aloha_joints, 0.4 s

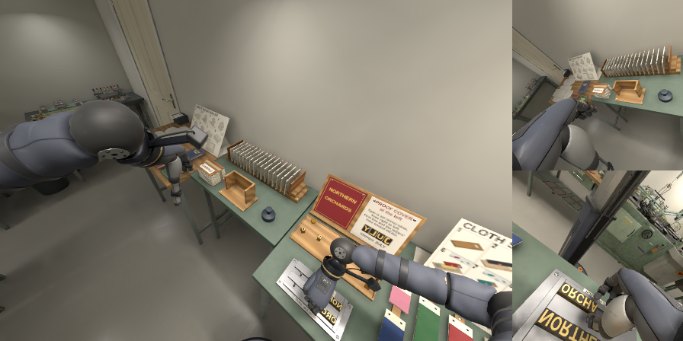R joints 19 58 -60 107 87 -70 -98, 266 -225 903, 0 0 -100, -67 75 0, 13, tips 15 27 124, 16 67 125, 7 43 68, -10 41 60, -22 40 54. L joints 98 48 -74 129 72 -97 77, 458 144 1320, 0 0 -100, -100 0 0, 96, tips 15 12 123, 21 -106 124, 4 -106 125, -13 -107 122, -28 -104 102. Torso joints 896. Base. Camera 135 -8 1617, 76 -7 -65, -10 -100 0
[1.719, 0.829, -1.293, 2.245, 1.251, -1.696, 1.349, 1.00, 0.015, 0.012, 0.123, 0.021, -0.106, 0.124, 0.004, -0.106, 0.125, -0.013, -0.107, 0.122, -0.028, -0.104, 0.102, 0.335, 1.004, -1.040, 1.870, 1.511, -1.229, -1.715, 0.14, 0.015, 0.027, 0.124, 0.016, 0.067, 0.125, 0.007, 0.043, 0.068, -0.010, 0.041, 0.060, -0.022, 0.040, 0.054, 0.896, 0.000, 0.000, 0.000]

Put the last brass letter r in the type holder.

[1.719, 0.827, -1.293, 2.244, 1.250, -1.697, 1.350, 1.00, 0.015, 0.012, 0.123, 0.021, -0.106, 0.124, 0.004, -0.106, 0.125, -0.013, -0.107, 0.122, -0.028, -0.104, 0.102, 0.323, 1.063, -0.985, 1.871, 1.581, -1.181, -1.668, 0.14, 0.015, 0.027, 0.124, 0.015, 0.067, 0.125, 0.007, 0.043, 0.073, -0.010, 0.041, 0.063, -0.021, 0.039, 0.059, 0.896, 0.000, 0.000, 0.000]
